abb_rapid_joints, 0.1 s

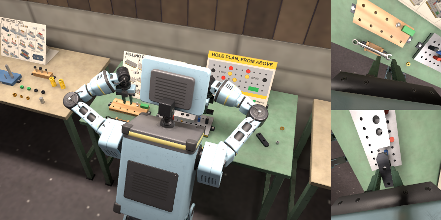R joints 130 30 -82 105 102 -101 -14, 472 -109 146, -1 0 -100, 100 0 -1, 28. L joints 136 73 -80 126 -72 107 -111, 380 339 169, 0 0 -100, 23 -97 0, 30. Torso joints 348. Base. Camera -751 -342 1468, 64 25 -73, 33 -94 -4
T_ROB_R: MoveAbsJ [130.4,30.4,-81.6,104.7,101.7,-100.6,-14.1], vmax, fine, tool0;
T_ROB_R: g_MoveTo 27.7;
T_ROB_L: MoveAbsJ [136.2,73.4,-79.6,125.8,-71.5,107.2,-111.1], vmax, fine, tool0;
T_ROB_L: g_MoveTo 29.7;
Set_torso [348.3];
Set_base [0.0,0.0,0.0];

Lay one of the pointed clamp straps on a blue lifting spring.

T_ROB_R: MoveAbsJ [129.5,27.8,-82.6,102.8,100.2,-99.2,-13.8], vmax, fine, tool0;
T_ROB_R: g_MoveTo 0.0;
T_ROB_L: MoveAbsJ [136.1,73.4,-79.6,125.8,-71.5,107.1,-111.1], vmax, fine, tool0;
Set_base [0.2,0.0,0.0];
